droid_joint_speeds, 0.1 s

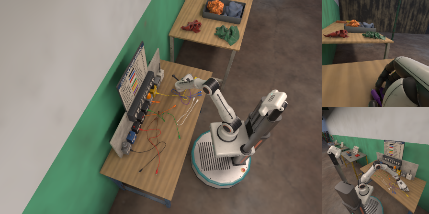R joints 49 39 100 -92 59 150, 358 -625 2, 16 -49 -86, -85 -51 13, 20, tips 25 38 154, 24 97 157, 9 62 105, -14 57 94, -30 55 84. Torso joints 467. Base. Camera 560 721 1819, 2 -50 -87, -100 5 -5

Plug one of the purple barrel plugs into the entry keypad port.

[0.00, 0.00, 0.00, 0.00, 0.00, 0.00, 0.84, 0.000, 0.000, 0.000, 0.000, 0.000, 0.000, 0.000, 0.000, 0.000, 0.000, 0.000, 0.000, 0.000, 0.000, 0.000, 0.000, 0.000, 0.000, 0.00]
